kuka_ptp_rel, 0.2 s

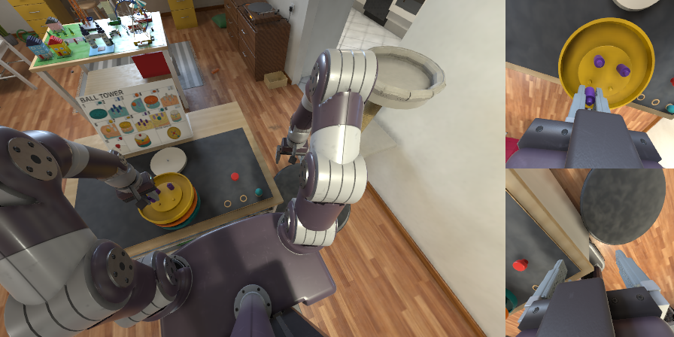R joints 24 15 26 115 0 23 0, 345 -316 921, 0 0 -100, -41 -91 0, 94. L joints 9 2 32 116 0 31 1, 346 234 965, -1 0 -100, 16 -99 0, 19. Torso joints 709. Base. Camera 5 -24 1569, 48 -17 -86, -34 -94 0

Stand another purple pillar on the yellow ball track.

L: PTP_REL {A1 0.02, A2 2.09, A3 1.79, A4 -0.54, A5 -0.04, A6 -3.33, A7 0.03}
L: GRIP(0.0)
